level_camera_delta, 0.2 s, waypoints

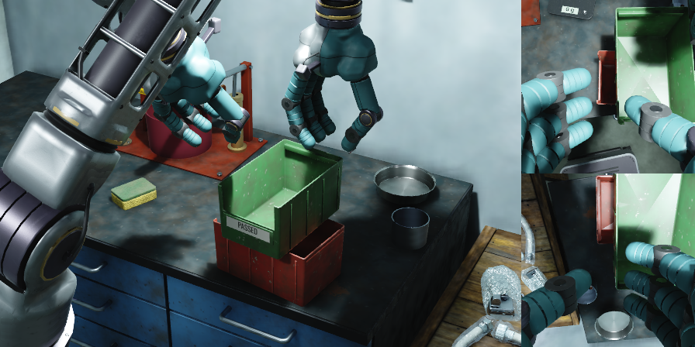R 134 785 1499, 0 100 2, -80 -1 59, 40, tips 0 -35 232, 37 33 234, 0 32 234, -37 33 235. L -95 764 1492, 30 86 42, 80 1 -60, 39, tips 0 35 232, 37 -32 235, 0 -32 234, -37 -33 234. Camera 1985, -1 50 86, 100 1 0

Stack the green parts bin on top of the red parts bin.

R499499500500500500501t500501500i500500500m500500500r500500500 L500500500500500500501t500500500i500500500m500500500r500501500
